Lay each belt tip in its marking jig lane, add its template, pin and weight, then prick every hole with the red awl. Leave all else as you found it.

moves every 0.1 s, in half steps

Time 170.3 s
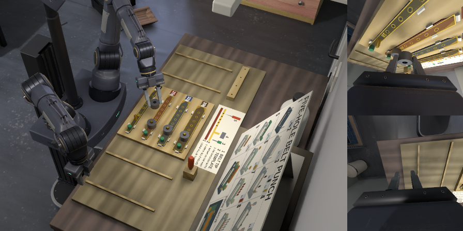C551 R422838455500600500543500590030e379790520 L477858558517582446595500530039e437786659

L391500461500524500500
L409500467500520500500
L436508477500514502500
L467512489
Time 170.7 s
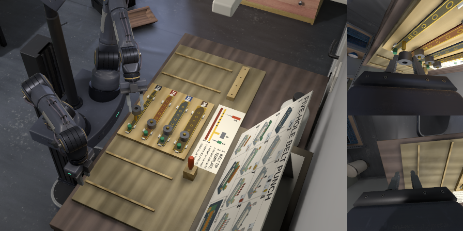C551 R422838455500600500543500590030e379790520 L461858552510583444598500518039e436786657

L486508499500502500500
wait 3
L500498502
hold
hold
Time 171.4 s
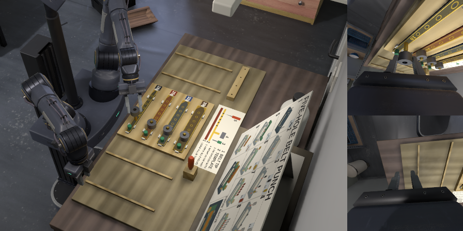C551 R422838455500600500543500590030e379790520 L460860551510583445598500517039e436786656

hold
L500498502
hold
L500498504
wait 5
L498514502498502500500
